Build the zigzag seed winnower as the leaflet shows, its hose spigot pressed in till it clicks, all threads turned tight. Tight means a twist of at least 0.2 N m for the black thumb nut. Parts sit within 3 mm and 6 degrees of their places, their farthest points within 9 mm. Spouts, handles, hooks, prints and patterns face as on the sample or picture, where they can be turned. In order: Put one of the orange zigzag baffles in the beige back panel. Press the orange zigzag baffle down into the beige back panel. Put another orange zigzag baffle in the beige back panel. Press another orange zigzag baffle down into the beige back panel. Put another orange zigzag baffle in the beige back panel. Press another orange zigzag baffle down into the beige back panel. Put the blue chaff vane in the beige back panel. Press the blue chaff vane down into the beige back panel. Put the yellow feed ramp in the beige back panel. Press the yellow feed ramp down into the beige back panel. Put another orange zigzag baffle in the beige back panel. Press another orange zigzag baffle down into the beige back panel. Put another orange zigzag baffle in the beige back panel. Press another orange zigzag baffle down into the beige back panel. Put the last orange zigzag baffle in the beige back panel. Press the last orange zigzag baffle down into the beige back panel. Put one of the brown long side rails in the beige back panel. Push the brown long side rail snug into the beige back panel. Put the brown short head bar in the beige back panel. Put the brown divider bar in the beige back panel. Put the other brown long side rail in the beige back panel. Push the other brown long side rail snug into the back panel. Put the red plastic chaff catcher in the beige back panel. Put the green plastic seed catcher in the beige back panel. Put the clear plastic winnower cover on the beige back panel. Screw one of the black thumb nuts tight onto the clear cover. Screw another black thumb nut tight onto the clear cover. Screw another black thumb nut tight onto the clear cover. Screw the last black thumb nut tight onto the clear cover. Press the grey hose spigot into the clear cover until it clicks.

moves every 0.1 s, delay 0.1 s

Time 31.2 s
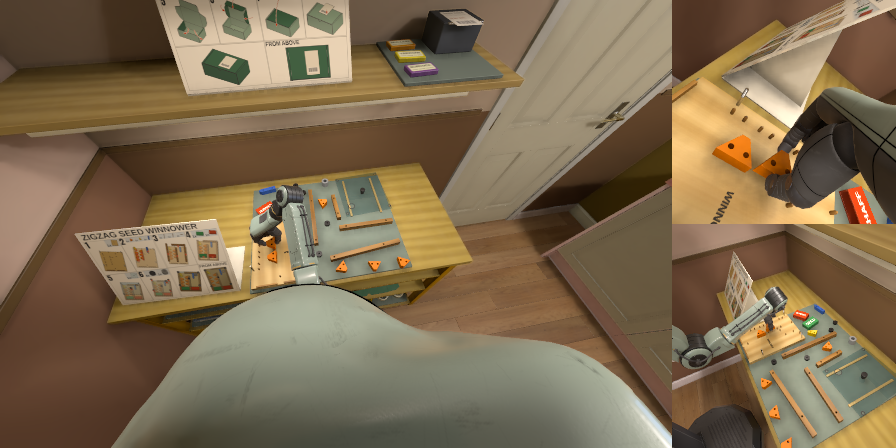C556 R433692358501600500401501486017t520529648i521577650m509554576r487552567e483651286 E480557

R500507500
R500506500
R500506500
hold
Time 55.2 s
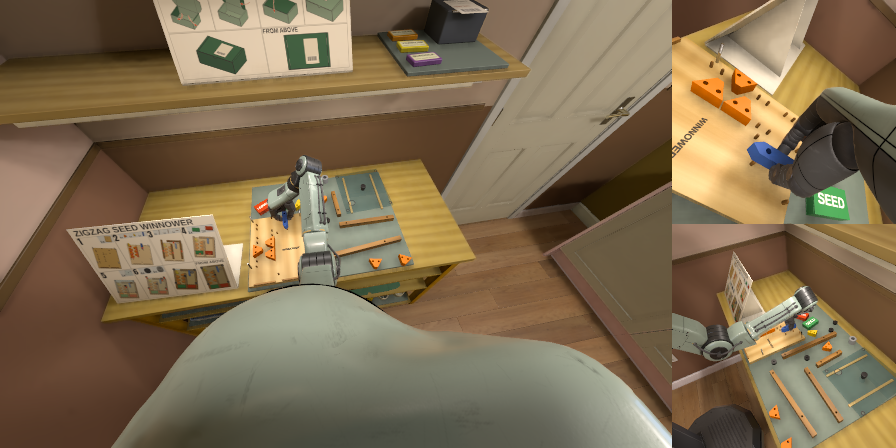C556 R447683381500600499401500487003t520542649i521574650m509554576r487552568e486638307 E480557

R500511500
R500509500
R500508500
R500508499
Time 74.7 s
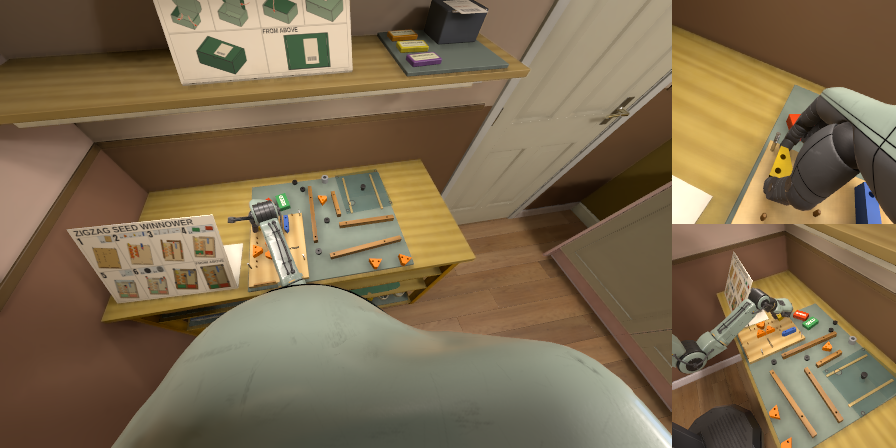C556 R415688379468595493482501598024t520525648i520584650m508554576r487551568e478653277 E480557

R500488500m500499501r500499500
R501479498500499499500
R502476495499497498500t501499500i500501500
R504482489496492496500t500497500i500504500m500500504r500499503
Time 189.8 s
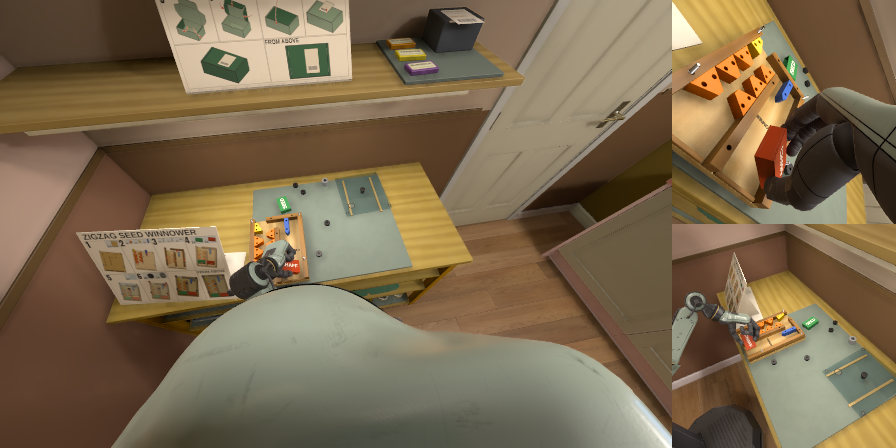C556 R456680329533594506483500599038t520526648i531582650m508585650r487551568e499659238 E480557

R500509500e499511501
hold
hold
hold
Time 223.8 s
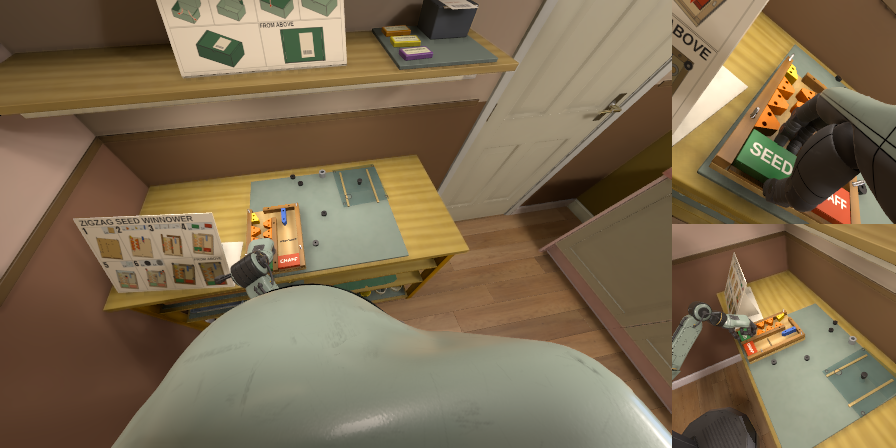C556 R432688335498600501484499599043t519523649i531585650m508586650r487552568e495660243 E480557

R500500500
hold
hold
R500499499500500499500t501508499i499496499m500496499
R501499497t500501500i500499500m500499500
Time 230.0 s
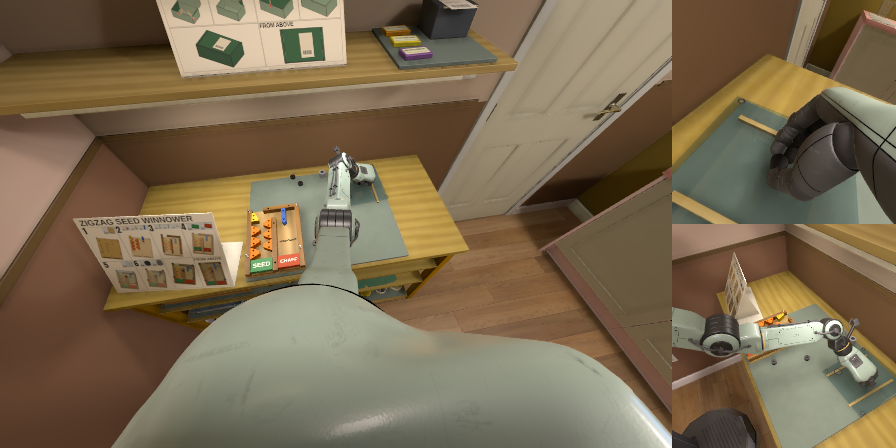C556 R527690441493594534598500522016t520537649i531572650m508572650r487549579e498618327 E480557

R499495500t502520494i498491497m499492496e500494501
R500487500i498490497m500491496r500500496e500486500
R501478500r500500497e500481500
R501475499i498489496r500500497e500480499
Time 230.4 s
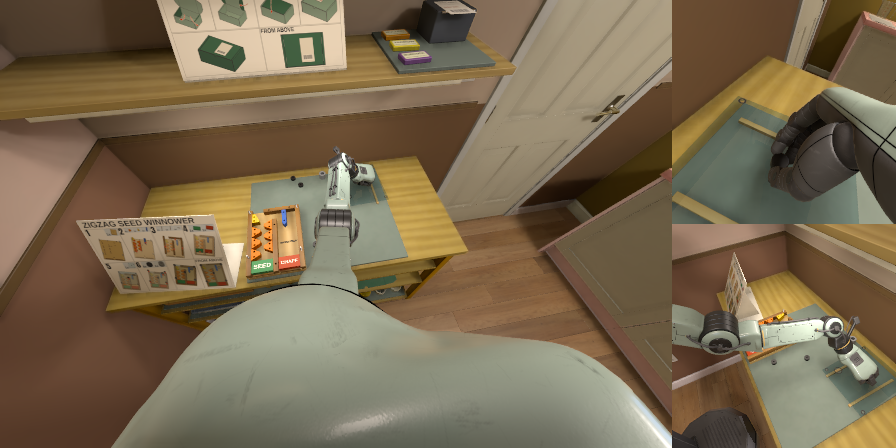C556 R527690441493594533598500522014t520539648i530572650m508572649r487549574e498618327 E480557

R500478499r500501497e500478500
R499485500e500483501
Rr500501497e500493501
R500499500
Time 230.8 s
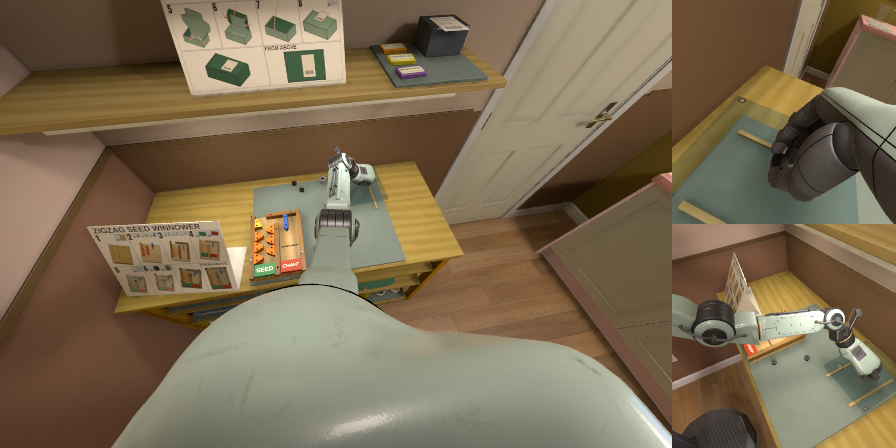C556 R527691441493594533598500522014t520539648i530572650m508572649r487550571e498617328 E480557

Rr500501497
hold
hold
R500493500r500501499
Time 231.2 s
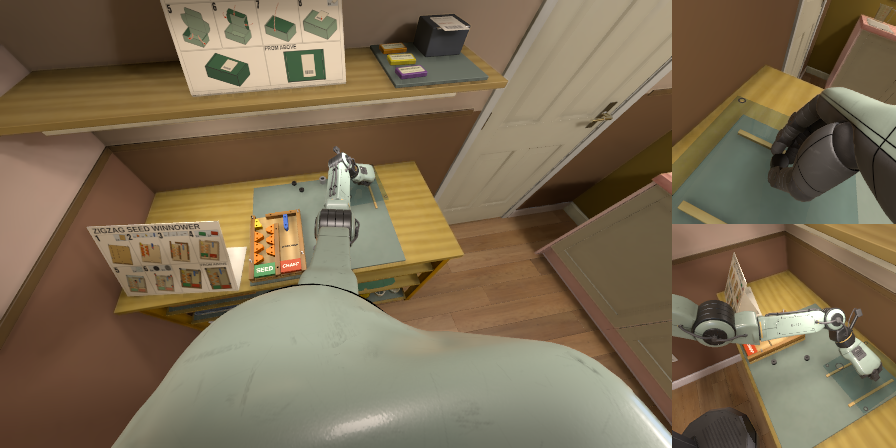C556 R527690441493594534598500522014t520539648i530572650m508572649r487551568e498618327 E480557

R500486500
R497479498500497500500
R494476494500494500500
R489482490500489500500
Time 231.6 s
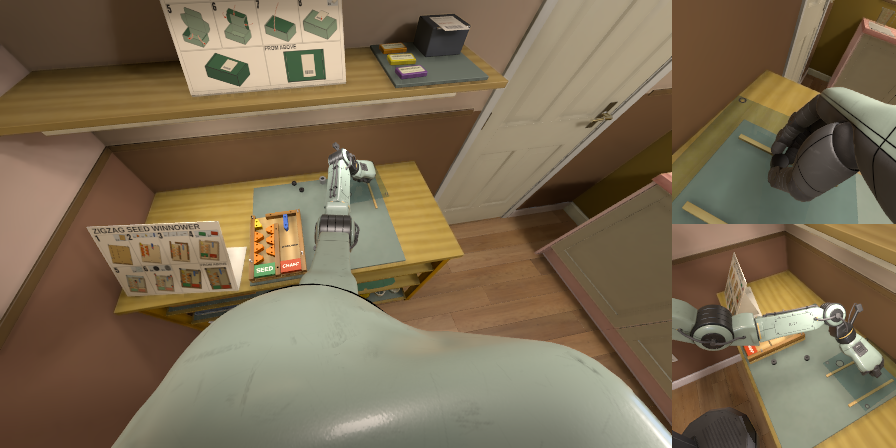C556 R526683440491594533597500526014t520539648i530572650m508572649r487551567e498623323 E480557

R483490487500483500500
R478496484500478500500
R474498480500473500500
R471499478500470501500
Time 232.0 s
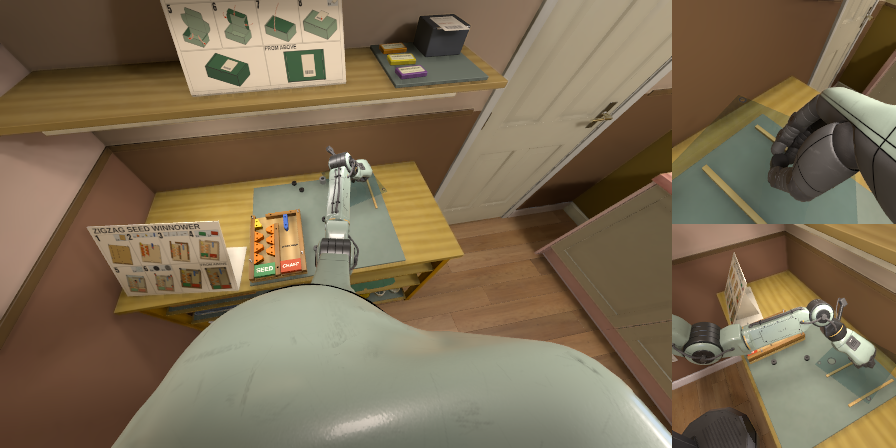C556 R516680432482594528583499555014t520538648i530572650m508572649r487551567e498636310 E480557

R470499477501469501500
R470499478501469501500
R469500478500468501500
R469499478500468501500
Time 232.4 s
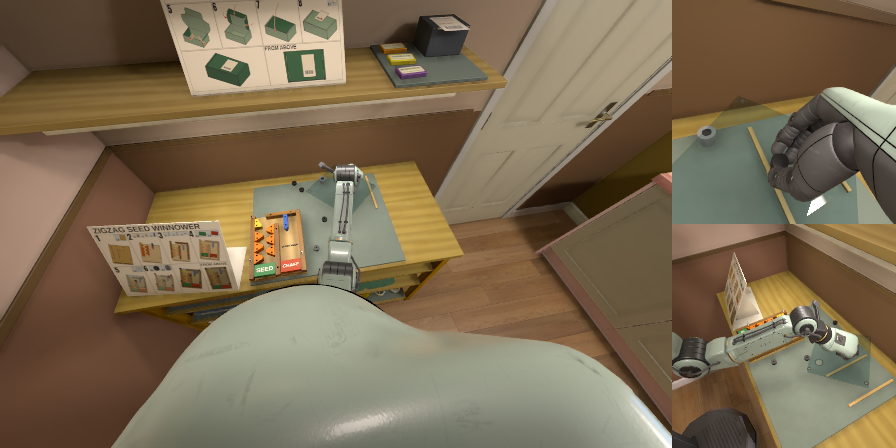C556 R502680422471594517548499587014t520538648i530572650m508572649r487551567e499644300 E480557

R469499479500469501500
R469500478499469501500
R468499478499469501500
R468499479500469501500
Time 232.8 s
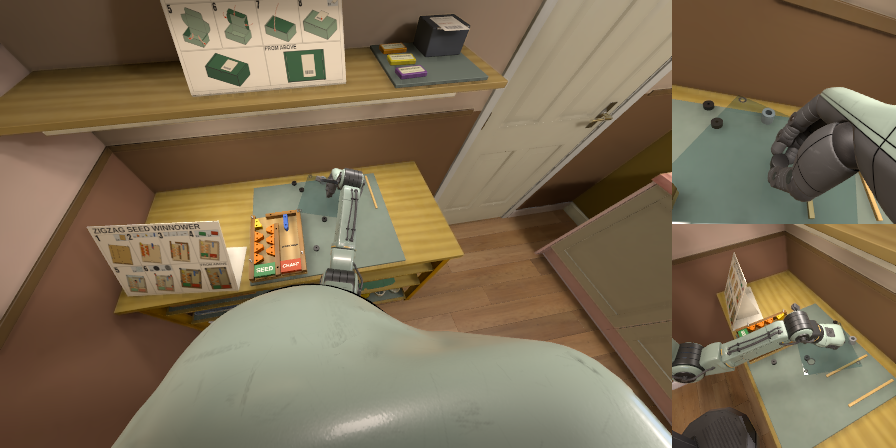C556 R488680412466594501504500600014t520538648i530572650m508572649r487551567e500645297 E480557

R468499479500469501500
R467499479499468501500
R466499478499468501500
R467499478499469501500
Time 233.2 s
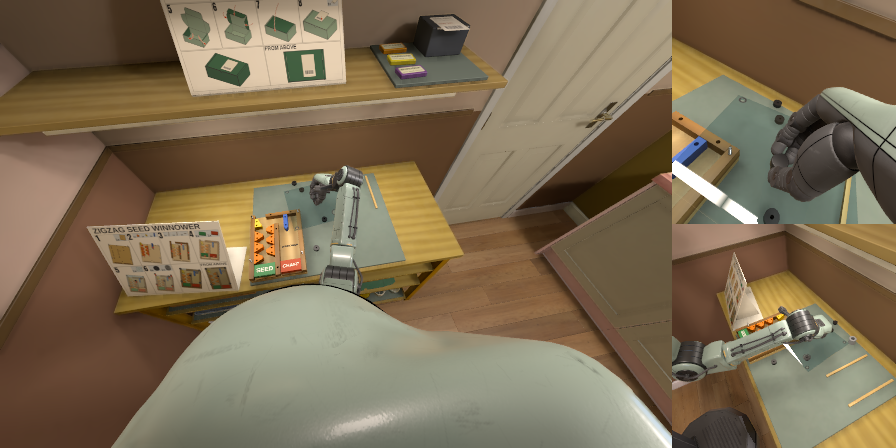C556 R474680402469594486457499590014t520538648i530572650m508572649r487551567e499643300 E480557

R467500478499469501500
R466499479499469500500
R466499478499469500500
R466499477499469500500
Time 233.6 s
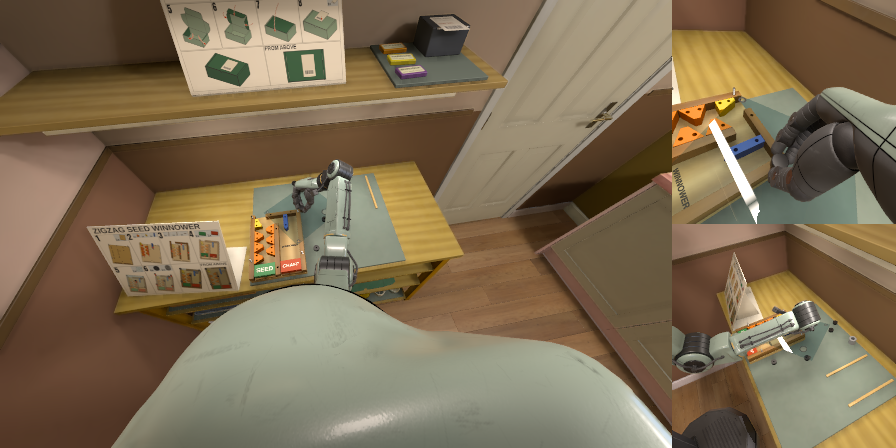C556 R460680391480594474421500561014t520538648i530572650m508571649r487551567e496639307 E480557

R466499477499469500500
R466499477498469500500
R465499477498469501500
R466499478499471500500
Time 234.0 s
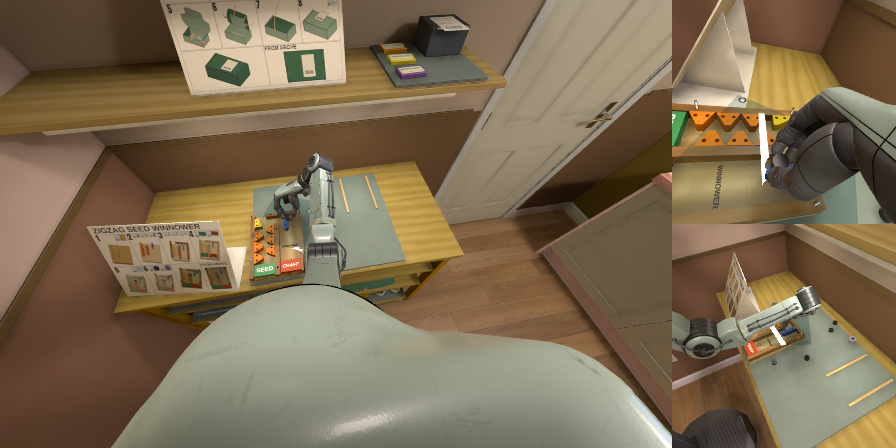C556 R445680381494594467402500518014t520538648i530572650m508571649r487551567e487632314 E480557

R470499480499473500500
R476501483499478500500
R484505489499486500500
R492509494500493500500
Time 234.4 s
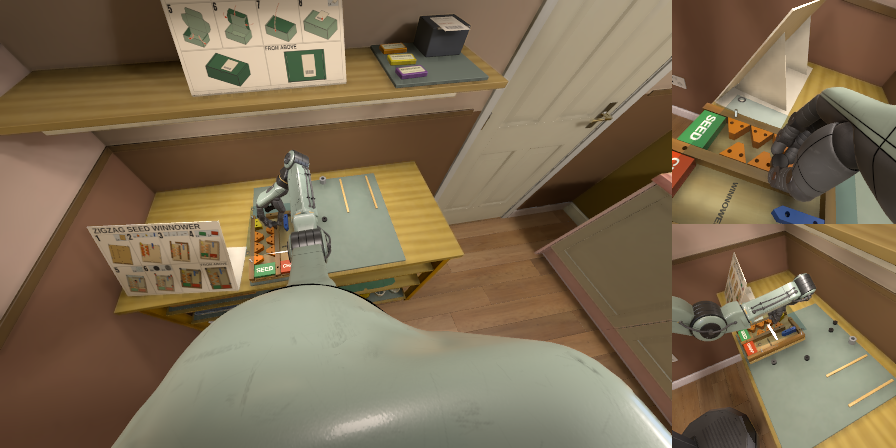C556 R436682374506594466401500485014t520538648i530572650m508571649r487551567e479627319 E480557

R498511498
R500510499
hold
R500500500
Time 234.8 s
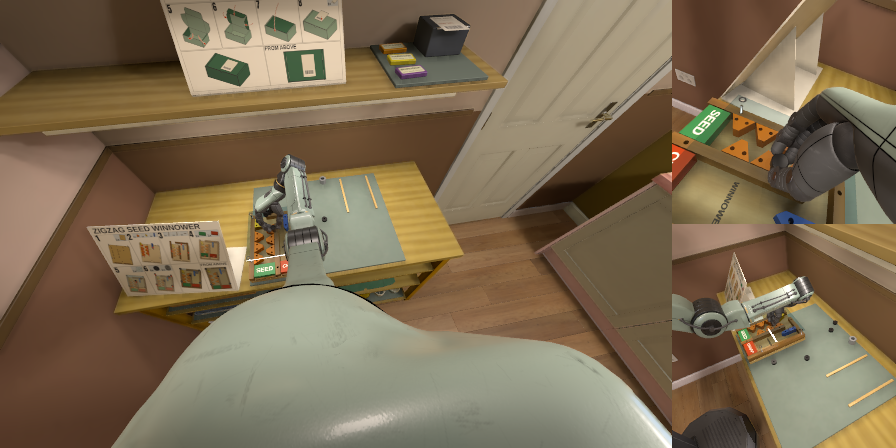C556 R435686373506594466402500483014t520538648i530572650m508571649r487551567e478626319 E480557

hold
hold
R501501500500499501500
R501502500501499501500
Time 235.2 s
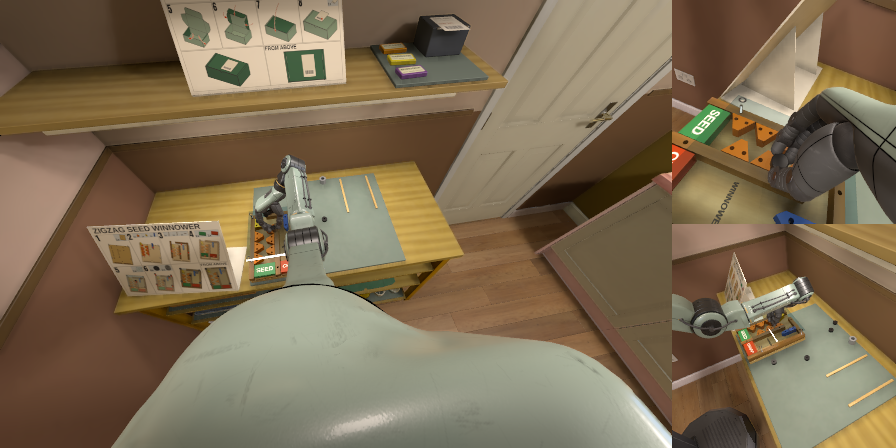C556 R435686373506594466402500482014t520538648i530572650m508571649r487551567e478626319 E480557

R500503500
R500505500
R500506500
R500506500
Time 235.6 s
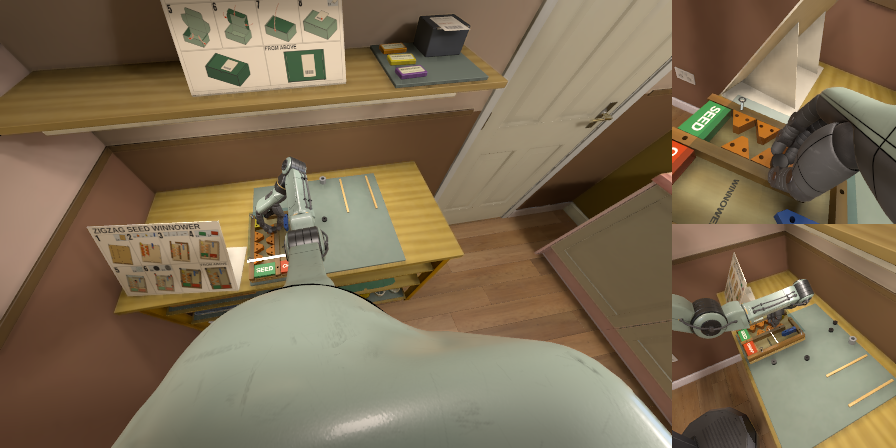C556 R435689373506594467402499482014t520538648i530572650m508571649r487551567e478626319 E480557

R500504500
hold
hold
hold
R501503499
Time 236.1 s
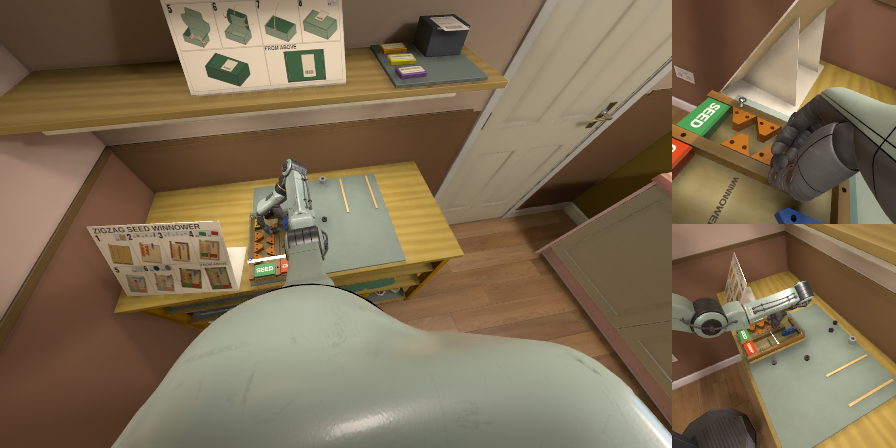C556 R435690373506594467402499482014t520538648i530572650m508571649r487551567e478626319 E480557

R501506499
R500507500
R500505501
R500502500
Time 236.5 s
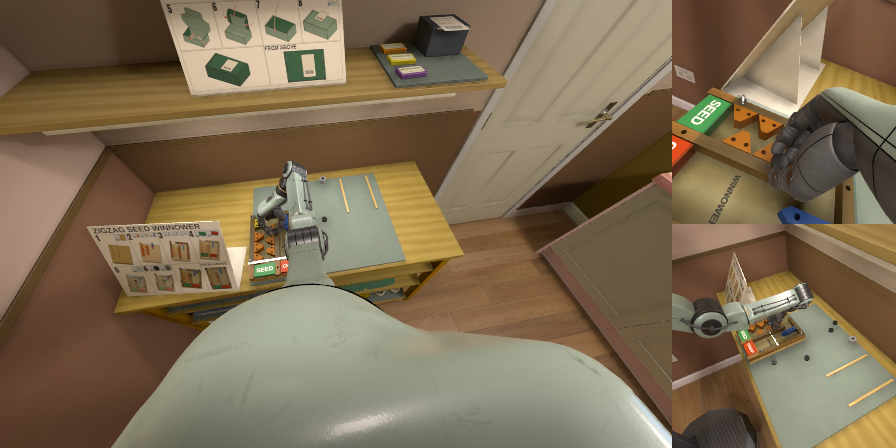C556 R435692373506594467402499482014t520538648i530572650m508571649r487551567e478626319 E480557

R500501499
hold
hold
R501501500t503526490i498486495m499489495
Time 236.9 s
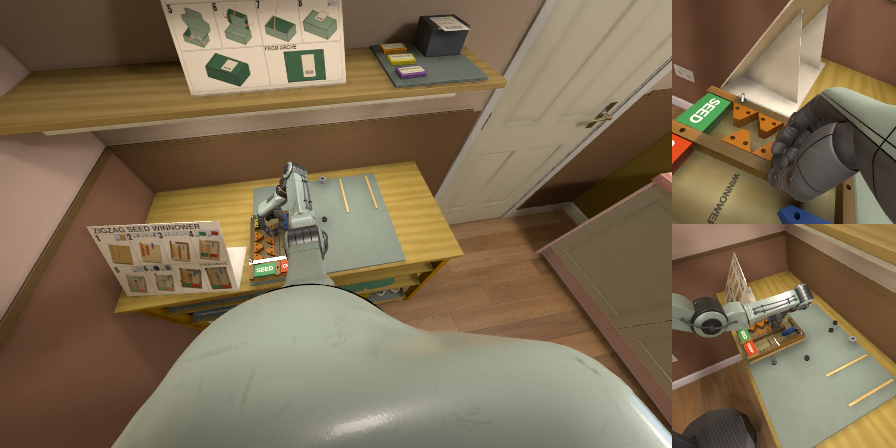C556 R435693373505594467402499482014t520538648i530572650m508571649r487551567e478626320 E480557

R503501500t503528489i498485495m499488495
R506500501
R508500501
R511500502
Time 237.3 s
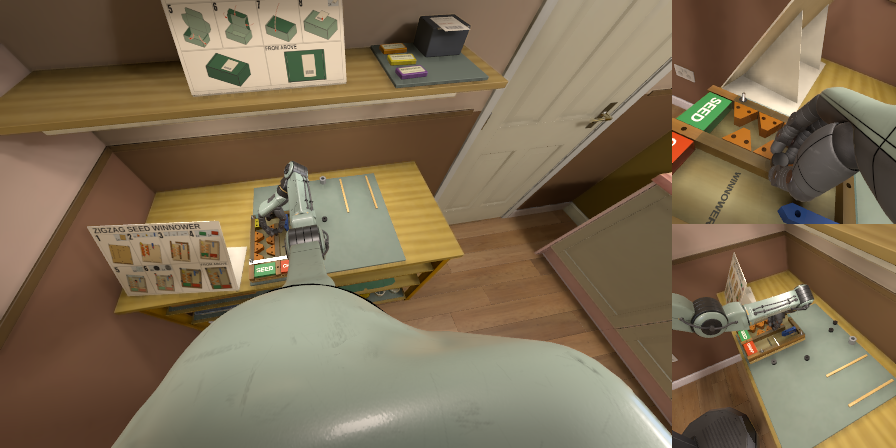C556 R436693373505594467402499482013t520541647i531573650m508573650r487551567e479626320 E480557

R515500502i497482493m500486494
R517500503t503524491m500484493
R515500503
R511500502
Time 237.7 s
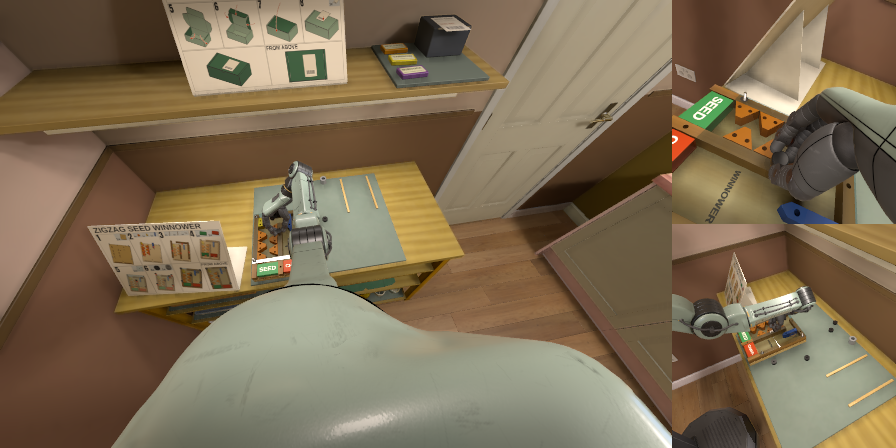C556 R440693374505594467402499482013t521542647i532574650m509573650r487551567e481626320 E480557

R508500501
hold
hold
R507500501
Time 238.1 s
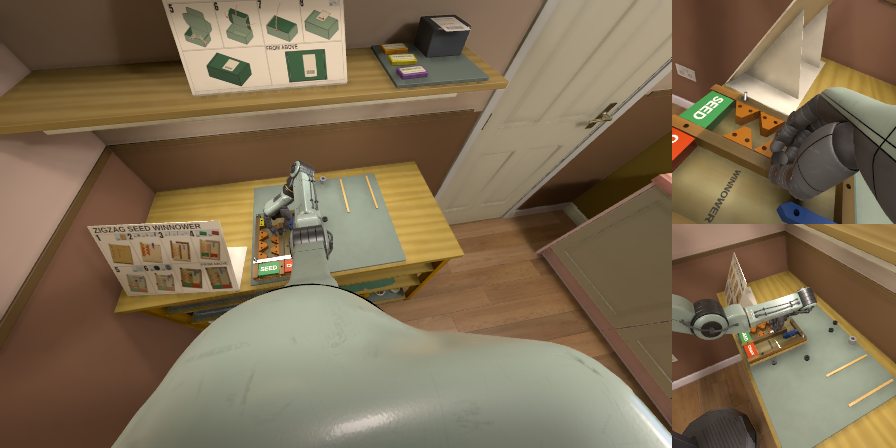C556 R441693374505594467402499482012t521542648i533574650m509573650r487551567e482626320 E480557

R509500501
R511500501
R511500501
R510500501
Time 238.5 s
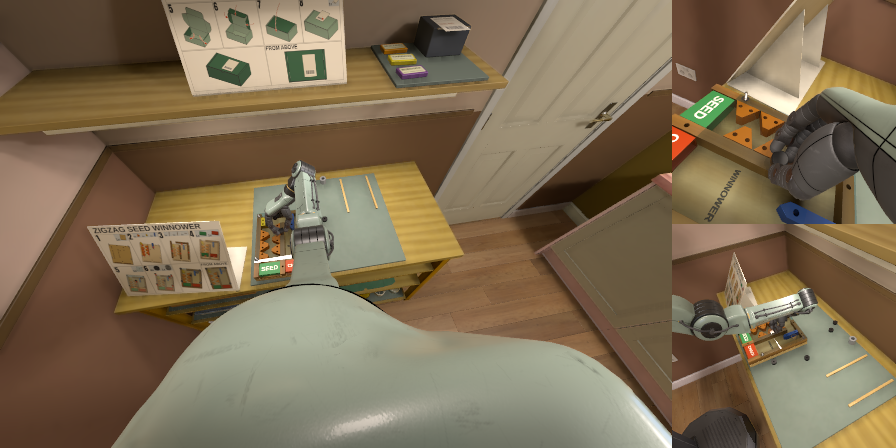C556 R443693374505594467402499482012t521542648i533574650m509573650r487551567e483626320 E480557

hold
hold
hold
R503500500t501512496i497490497m499492497
R500500500t500501500i500499500m500499500
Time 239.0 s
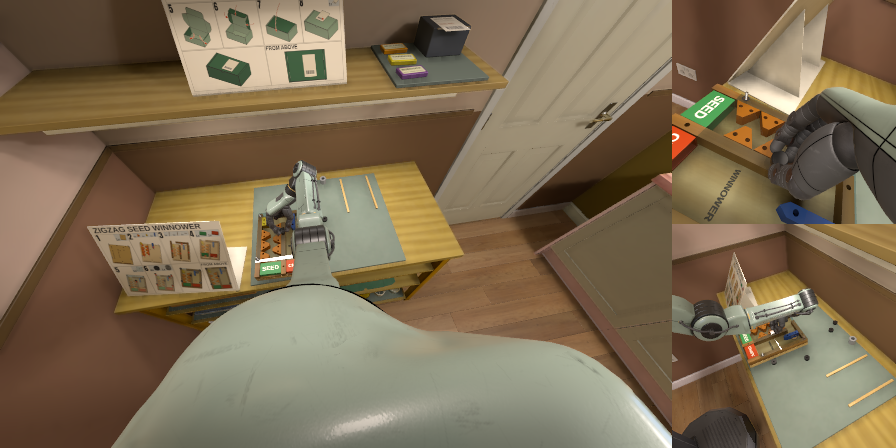C556 R443693375505594467402499482013t521542648i532574650m509573650r487551567e483626320 E480557

Rt500500499i500501500m500501500
Rt500500499
R501500500i500500499m500501500
Rt500499500i500500499
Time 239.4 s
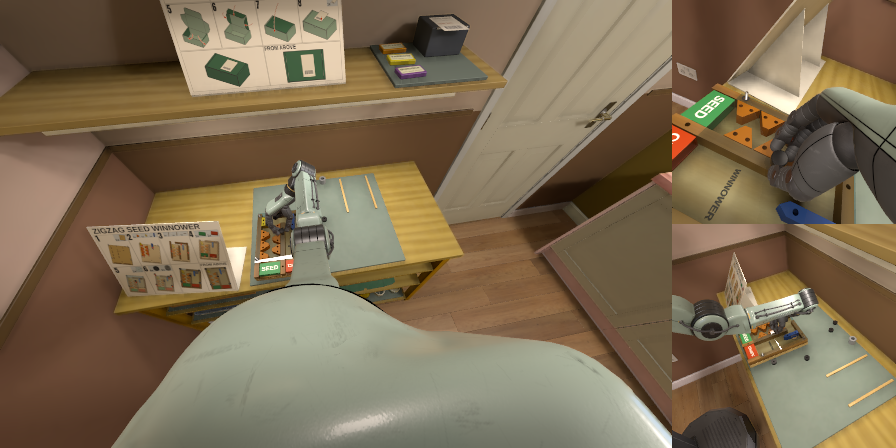C556 R443693375505594467402499482017t521540647i533577651m509576650r487551567e482626320 E480557

Rt500495501i500504500m500504500r500500501
Rt499491501i499508499m500508499r500498506
R500495500t499488501i498511499m500513499r500497508
R500489500t499490501i498507500m500509500r500497508
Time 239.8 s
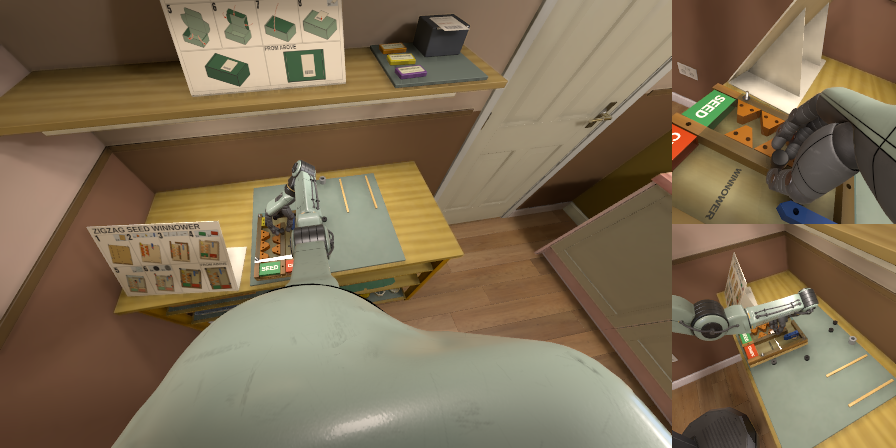C556 R443692375505594467402499482033t520532648i532584650m509584649r487549572e482626320 E480557

R500482500501500500500i499503500m500503500r500499506
R502476501501501500500i499499500r500500504
R510479505502504500500r500500503
R520489510504507500500
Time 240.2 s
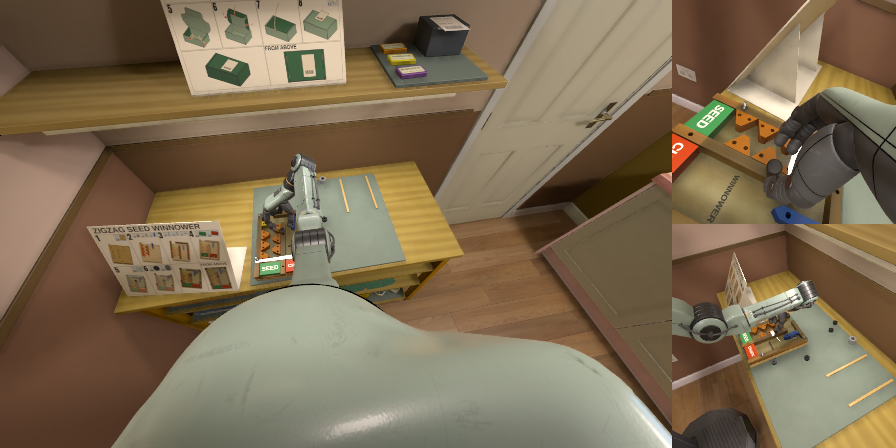C556 R445683376505595469401500485042t520526649i531587650m508587649r487548579e484628318 E480557

R533496517507512501500r500500501
R544498523509516501500
R549500525510517500500
R550501526511518499500
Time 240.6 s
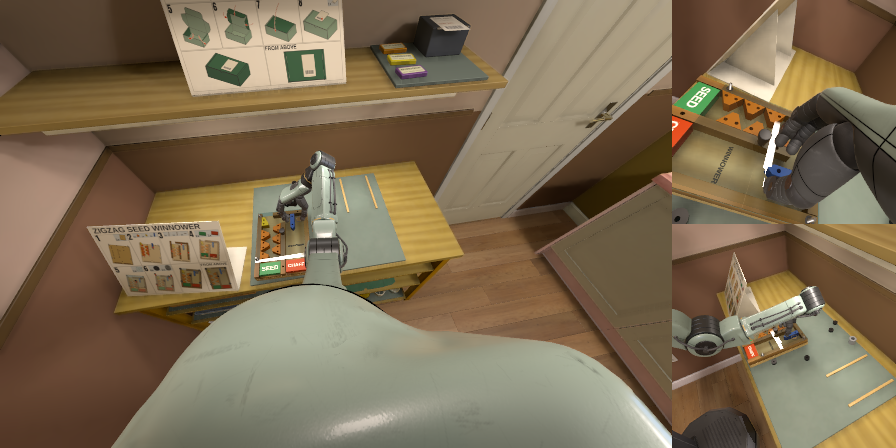C556 R462682385498598481400500506042t520526649i530586650m508587649r487548580e493633313 E480557

R548508525511518498500
R544517524511517497500
R535526519509513497500
R525533513506509498500
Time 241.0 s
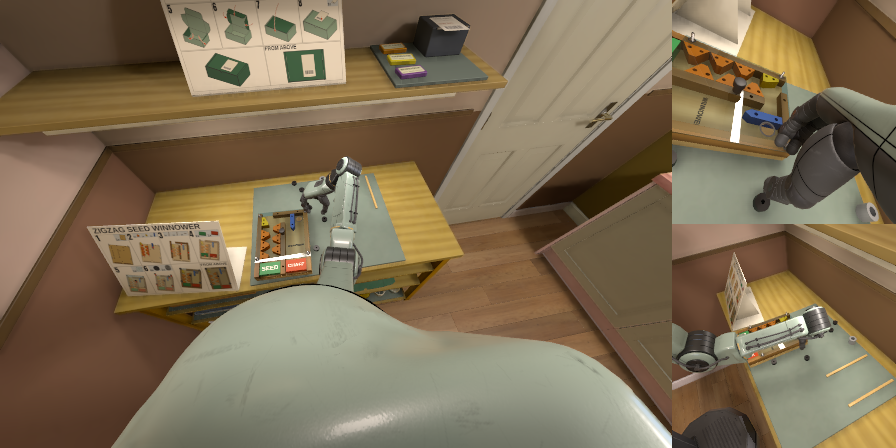C556 R481689396498600496405500531042t520526649i530586650m508587649r487548580e502637309 E480557

R514529507504505498500
R504520503
R500510501
hold
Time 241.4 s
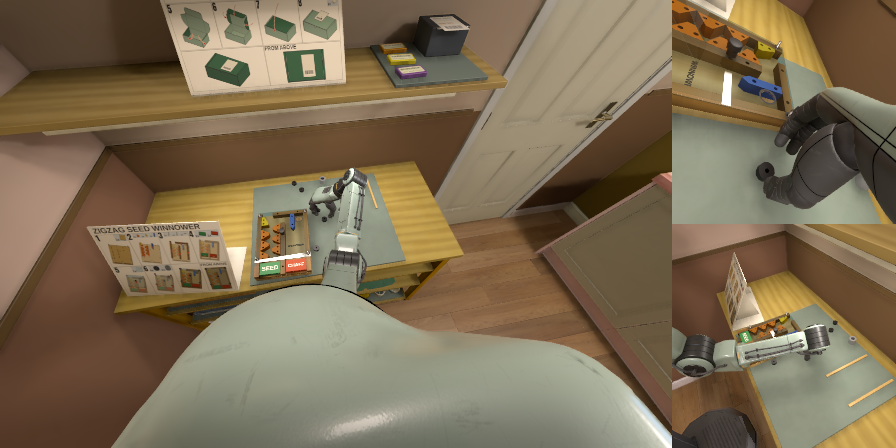C556 R485698398500600500406500535042t520526649i530586650m508587649r487548580e503638307 E480557

hold
R499508499500502500500t500502499
R499515499500503500500t500505499i500496500m500496500
R499517499t500505500
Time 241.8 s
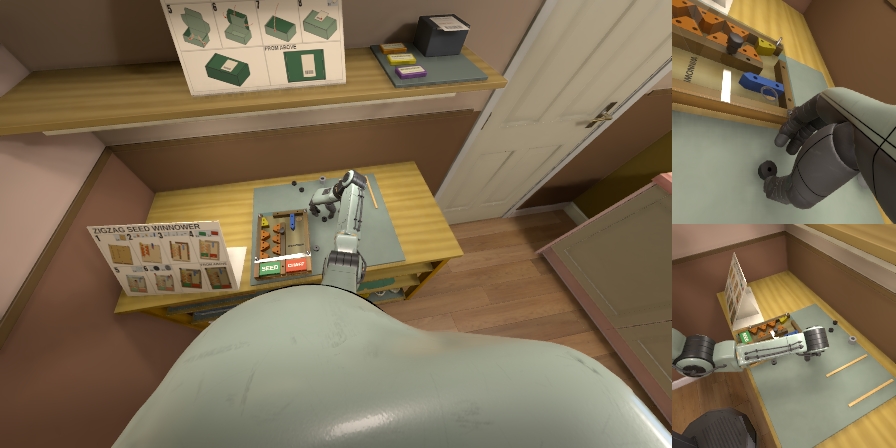C556 R485701398500600500407500537039t520528648i530586650m508586649r487548580e502638307 E480557

R499514500i500496500m500496500
R500510500t500502500i500496500m500496500
R500506500t499503500i500496500m500496500
Rt499504500i500496500m500496500
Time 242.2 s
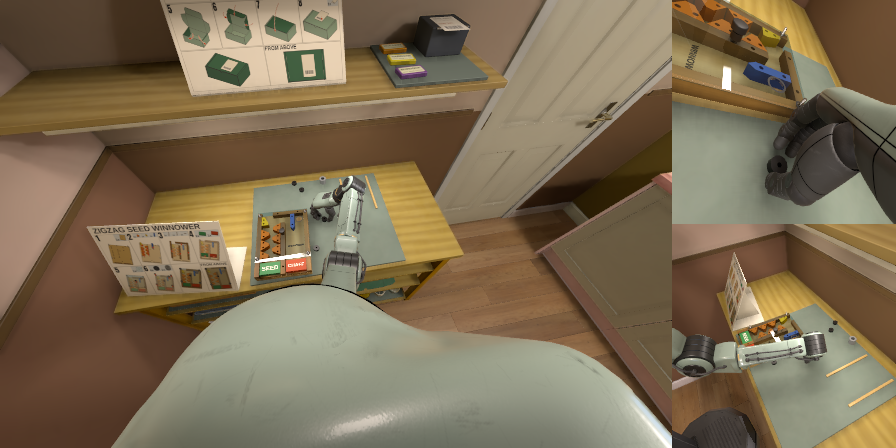C556 R485706398500600500407500537029t520532648i530580650m508580649r487548580e503638307 E480557

Ri500496500m500496500
Rt500504500i500496500m500496500
Rt500504500i500496500m500496500
Rt500504500i500496500m500496500
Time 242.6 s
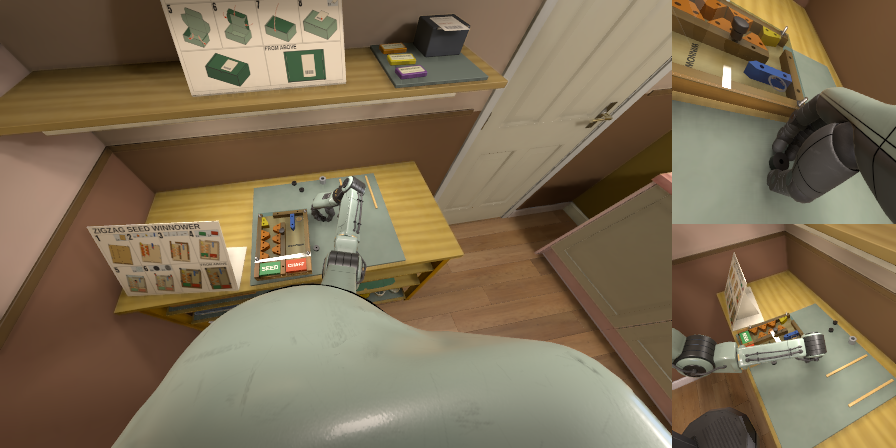C556 R484706398500600500407500537020t519536649i530575650m508576650r487548580e503638307 E480557

Rt500499500i500495500m500501500
Rt501504499i500499500m500499500
Rt501510497i500498498m499497498r500500497
Rr500500496
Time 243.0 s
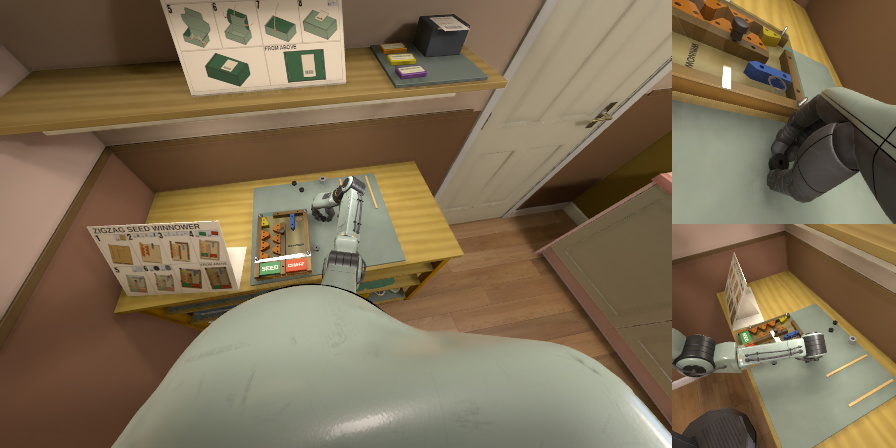C556 R484706398500600500407500537019t519537649i531574650m508575650r487548579e502638307 E480557

Rt501507498i499498499m500497499
Rt501507498i499496499r500500496
Rm500496499
Rr500500497
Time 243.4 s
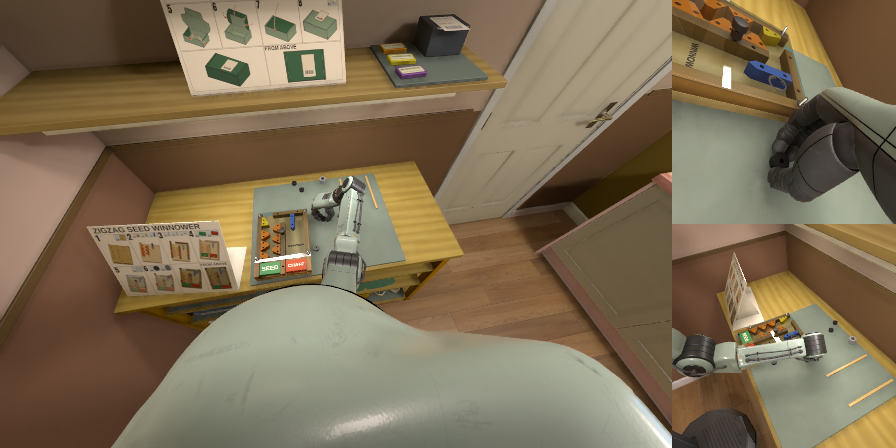C556 R484706398500600500407500537018t520538648i531575649m508575650r487548574e503638307 E480557

R500499500r500501497
R500494499
R499487497500501500500t500507498r500501497
R497480491500504500500
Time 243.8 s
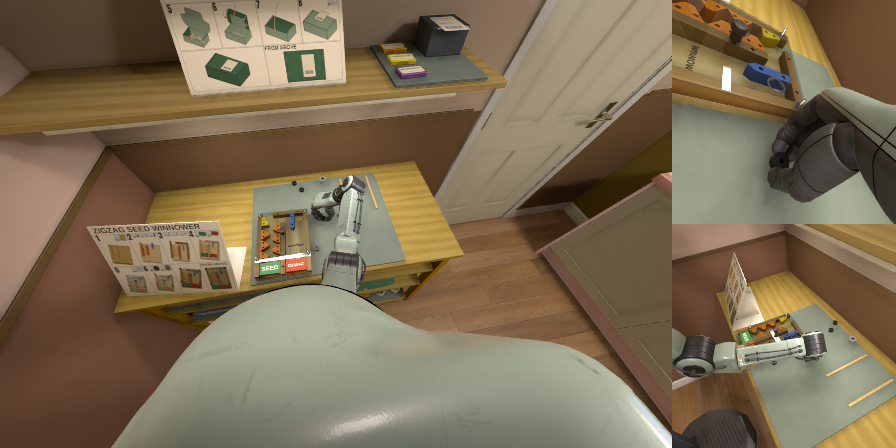C556 R484703397500600500407500538018t520538648i531575649m508575650r487549571e502639306 E480557

R496475485500507500500t500508498r500501497
R494474481500509500500
R492476476500511500500t501510498i499495499m500495498r500502499
R491480472499513500500t501511498i499494499r500502499
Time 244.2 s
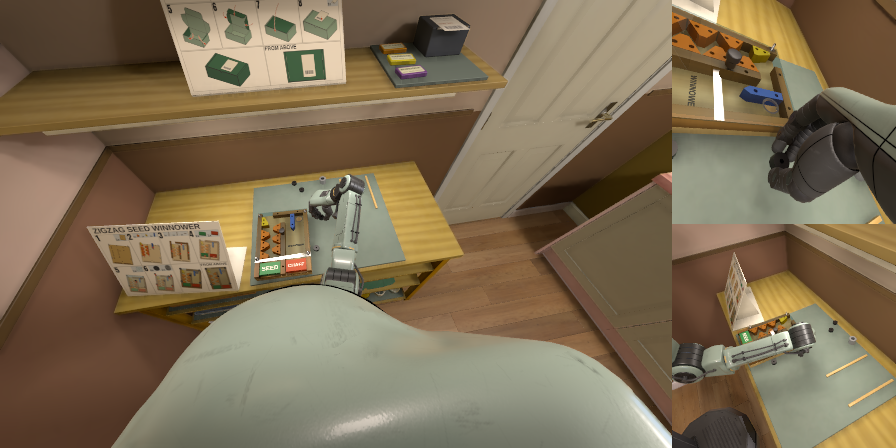C556 R482693389500600501413500550018t519538648i531574649m508575650r487551568e500647294 E480557

R491481470499514501500t501511497
R490484467500516501500m500494498
R488490461499519500500
R486495456499521500500
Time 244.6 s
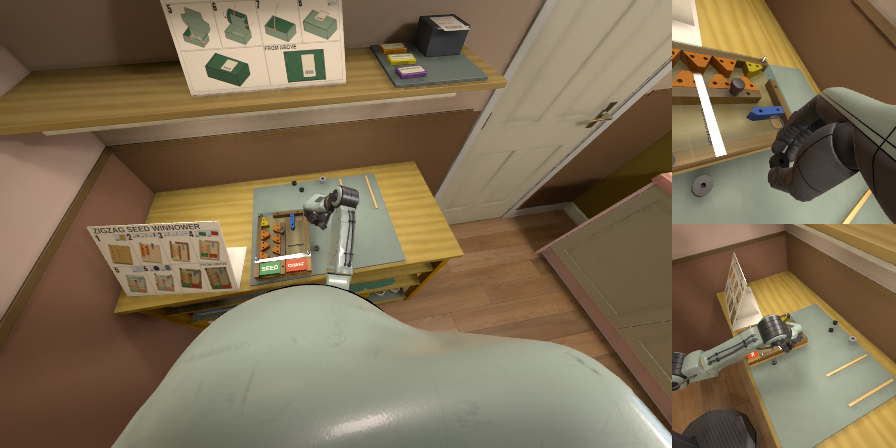C556 R477686375500600500429499570017t519538648i530574650m508575650r487552567e496655275 E480557

R485498453499522500500
R485500452499523500500
R487502460500520500500
R491503470500514500500
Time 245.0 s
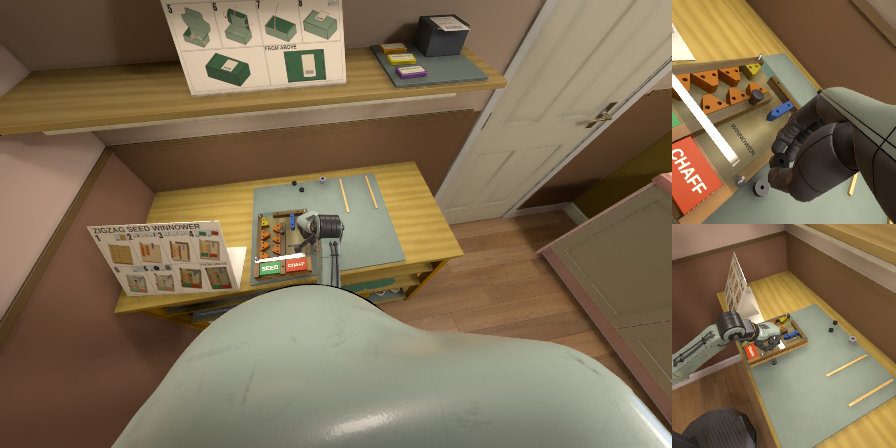C556 R471685355500600501455499590017t519538648i530574650m509575650r487552567e493660250 E480557

R495507483499508500500
R498511494
R499509499
R500504500
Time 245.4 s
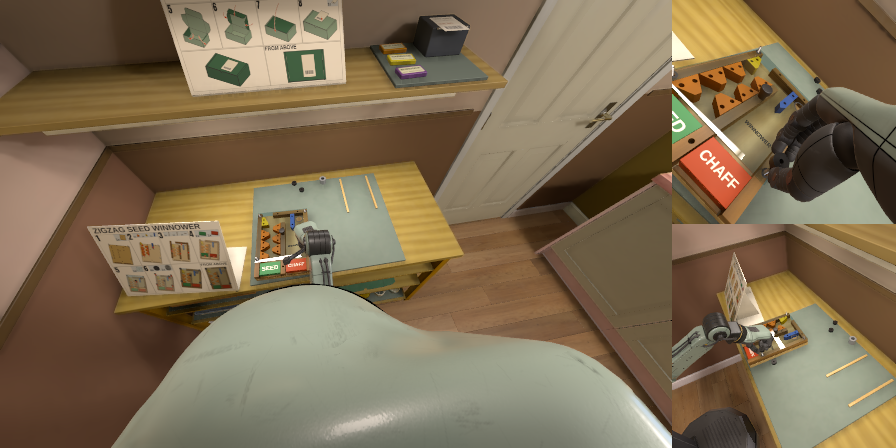C556 R470689350500600500462500593017t519538648i530574650m509575650r487552567e494660244 E480557

hold
hold
R500500499501502500500
R501501499501504500500
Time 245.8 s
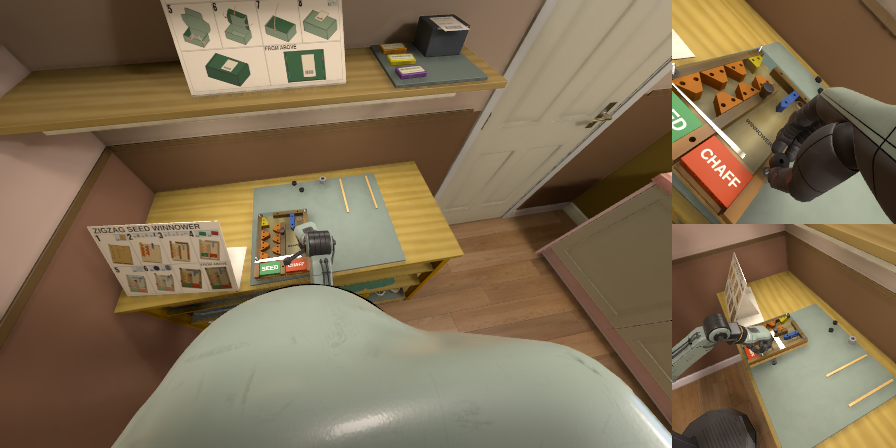C556 R470689350500600500463500593017t519538648i530574650m509575650r487552567e494660243 E480557

R501502498501504500500
R501502498502504500500
R500503498
R500504499
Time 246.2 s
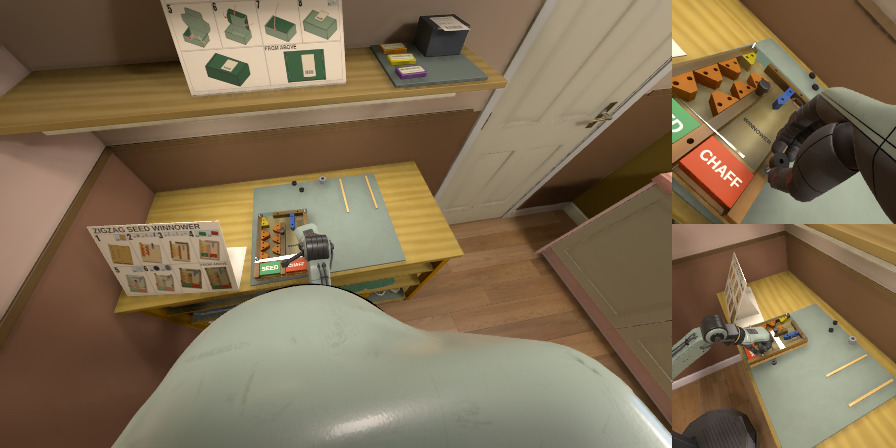C556 R470690350500600502468498595017t519538648i530574650m509575650r487552567e494660240 E480557

R500506500
R500507500
R500506500
R500506500
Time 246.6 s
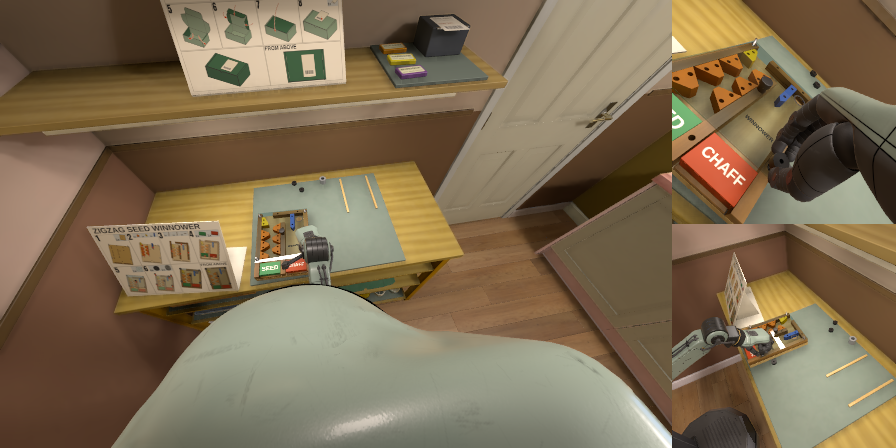C556 R470693349500600502468498595017t519538648i530574650m509575650r487552567e494660239 E480557

R500505500
R500503500500502500500
R500501500500513500500
R500501500500523500500
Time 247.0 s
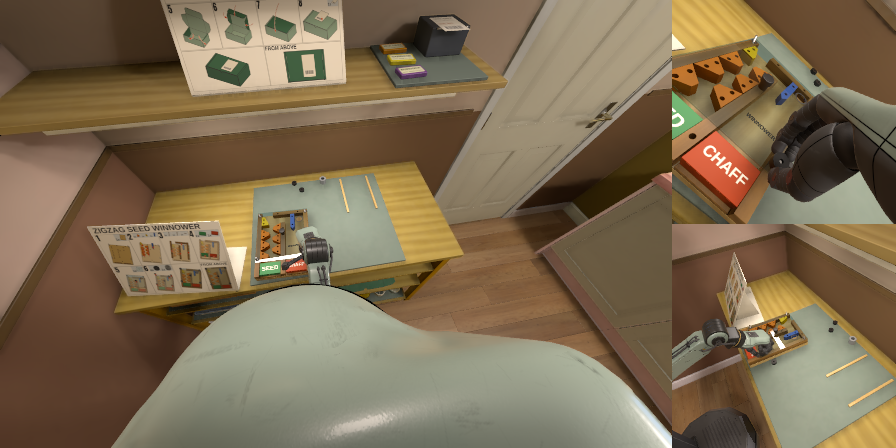C556 R470694350500600502476498597017t519538648i530574650m509575650r487552567e495660238 E480557

R500501500500528500500
R499501500500529500500
R499501500500529499500
R500501501499530499500
